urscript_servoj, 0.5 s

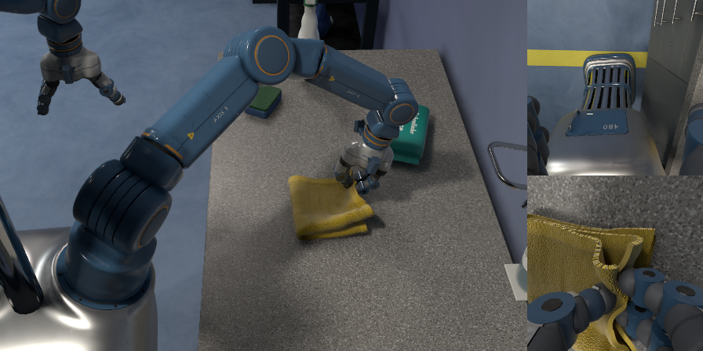R joints 33 55 -56 71 43 73 2, 291 -606 54, -1 30 -95, 2 -95 -30, 0, tips 0 -11 112, 15 12 115, -15 10 114. L joints -49 31 -13 104 -11 58 134, 373 -64 260, 0 0 -100, 0 -100 0, 115, tips 0 72 116, 15 -71 117, -15 -71 117. Torso joints 288. Camera -643 -330 1036, 70 -6 -71, -10 -100 -1
servoj([0.5790, 0.9602, -0.9732, 1.2327, 0.7558, 1.2798, 0.0379]) # right
rq_move(255) # right
set_thumb([0.000, -0.011, 0.112]) # right
set_index([0.015, 0.012, 0.115]) # right
set_middle([-0.015, 0.010, 0.114]) # right
servoj([-0.8636, 0.5497, -0.2286, 1.8198, -0.1854, 1.0083, 2.3418]) # left
rq_move(0) # left
set_thumb([0.000, 0.072, 0.116]) # left
set_index([0.015, -0.071, 0.117]) # left
set_middle([-0.015, -0.071, 0.117]) # left
set_torso([0.288])

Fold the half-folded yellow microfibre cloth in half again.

servoj([0.6571, 1.0206, -0.9283, 1.1048, 0.7605, 1.3801, 0.0448]) # right
set_thumb([0.000, -0.009, 0.111]) # right
set_index([0.015, 0.010, 0.114]) # right
set_middle([-0.015, 0.008, 0.113]) # right
